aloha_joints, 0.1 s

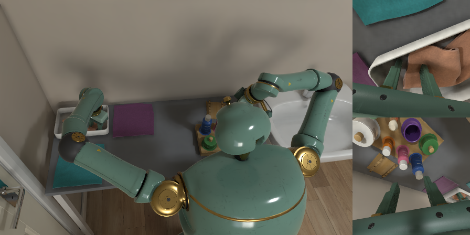R joints 139 43 -74 133 -102 104 -158, 408 -99 221, 32 26 -91, -64 77 0, 48. L joints -37 127 39 83 129 -81 2, 607 444 19, 8 10 -99, 65 75 13, 36. Torso joints 139. Base. Camera -149 337 996, 58 -21 -79, -27 -96 6
[-0.640, 2.211, 0.682, 1.457, 2.254, -1.416, 0.035, 0.32, 2.422, 0.754, -1.291, 2.313, -1.784, 1.820, -2.751, 0.44, 0.139, 0.000, 0.000, 0.000]

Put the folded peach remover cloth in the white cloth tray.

[-0.647, 2.214, 0.683, 1.446, 2.256, -1.413, 0.028, 0.25, 2.423, 0.753, -1.292, 2.311, -1.784, 1.820, -2.752, 0.44, 0.139, 0.000, 0.000, 0.000]
